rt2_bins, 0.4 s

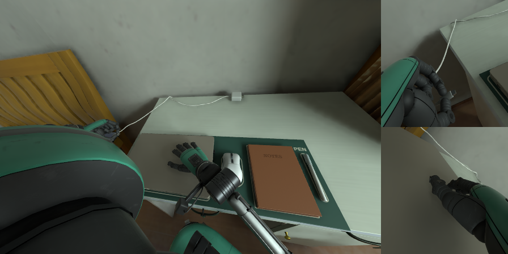R 304 263 744, 11 34 -93, 27 89 36, 25, tips 69 87 86, 31 122 114, 5 133 119, -21 123 115, -44 104 100. L 220 616 794, 31 -23 -92, -87 -45 -18, 0, tips 18 -36 106, 19 -55 108, 6 -45 62, -10 -43 56, -22 -42 51. Base. Head 39 35. Camera 169 55 1198, 48 52 -71, 61 -77 -15

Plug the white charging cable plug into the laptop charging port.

0 128 128 128 128 128 128 227 128 128 128 128 128 128 129 126 128 128 128 128 128 128 128 142 109 120 154 140 121 254 128 128 128 128 128 128 128 128 128 128 128 128 128 128 128 128 128 128 128 128
